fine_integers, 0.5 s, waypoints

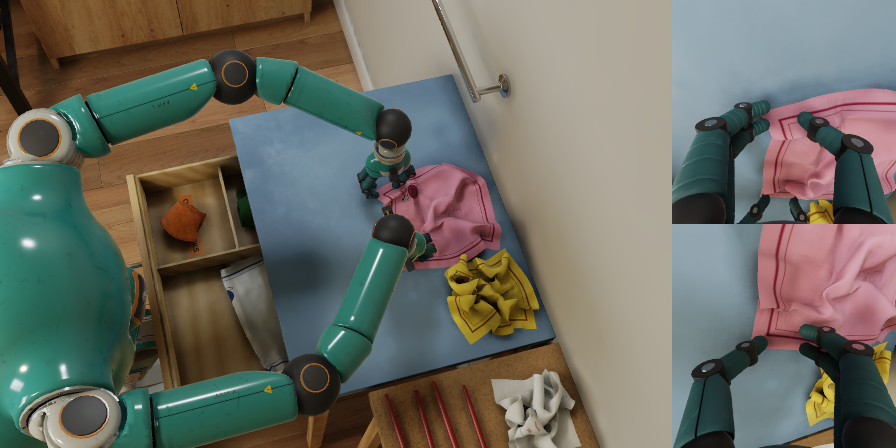R 675 9 785, 28 13 -95, 95 9 30, 35, tips 0 -27 145, 12 25 147, -12 25 147. L 679 177 779, 6 0 -100, 100 -2 6, 30, tips 0 24 145, 12 -23 147, -12 -24 147. Base. Camera 324 -467 2180, 15 38 -91, 96 -26 5
67510,915,78510,19868,22226,4357,3479,0,-2706,14531,1151,2481,14698,-1152,2486,14674,67891,17702,77893,22124,21674,605,3012,0,2387,14509,1152,-2296,14662,-1151,-2374,14705,0,0,0

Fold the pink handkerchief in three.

64753,-904,77924,18903,23545,2665,3869,0,-3130,14700,1151,2447,14690,-1152,2408,14664,66389,18192,77677,23043,20760,595,3188,0,2415,14516,1152,-2282,14668,-1152,-2675,14800,2,-3,0
